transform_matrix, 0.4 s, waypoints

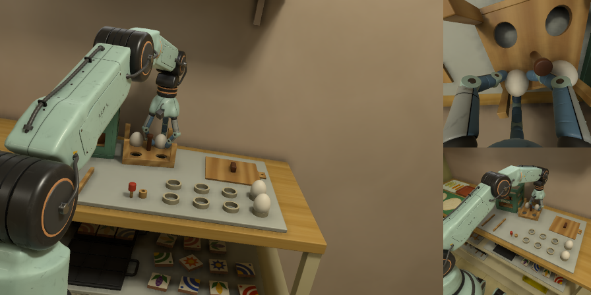R 630 -160 50, 1 0 -100, 59 81 0, 37, tips 0 -27 146, 23 13 146, -23 12 146. Base. Camera -518 -192 488, 93 -13 -35, -7 -98 18
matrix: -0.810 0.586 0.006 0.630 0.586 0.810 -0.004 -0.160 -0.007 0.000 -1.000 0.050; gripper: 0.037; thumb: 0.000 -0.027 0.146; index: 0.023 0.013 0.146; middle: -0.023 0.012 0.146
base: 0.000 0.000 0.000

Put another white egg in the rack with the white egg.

matrix: -0.818 0.575 0.002 0.630 0.575 0.818 0.000 -0.160 -0.002 0.001 -1.000 0.050; gripper: 0.048; thumb: 0.000 -0.033 0.146; index: 0.027 0.016 0.146; middle: -0.027 0.015 0.146
